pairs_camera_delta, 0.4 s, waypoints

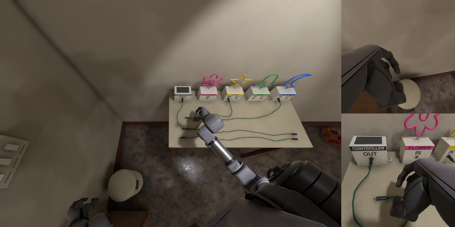R 160 18 827, -45 28 85, 44 -75 49, 10, tips 16 29 108, 22 64 110, 5 43 74, -11 40 66, -27 38 60. L -365 394 580, 10 -1 99, 97 -24 -10, 10, tips 15 -29 108, 22 -64 109, 5 -44 74, -11 -40 66, -27 -37 59. Base. Head -34 64. Camera 832, 0 -44 -90

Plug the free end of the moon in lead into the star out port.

R: position x=-3 y=-3 z=+41 rotation rx=+4.0 ry=-1.5 rz=-3.1 grip=+1 thumb thumb_x=+0 thumb_y=-1 thumb_z=+0 index index_x=+0 index_y=+0 index_z=+0 middle middle_x=+0 middle_y=+0 middle_z=+0 ring ring_x=+0 ring_y=+1 ring_z=-1 little little_x=+0 little_y=+0 little_z=-1 | L: position x=+0 y=+0 z=+0 grip=-1 thumb thumb_x=+0 thumb_y=+0 thumb_z=+0 index index_x=+0 index_y=+0 index_z=+0 middle middle_x=+0 middle_y=+0 middle_z=+0 ring ring_x=+0 ring_y=+0 ring_z=+0 little little_x=+0 little_y=+0 little_z=+0 | base forward=+0 left=+0 turn_left=+0.0
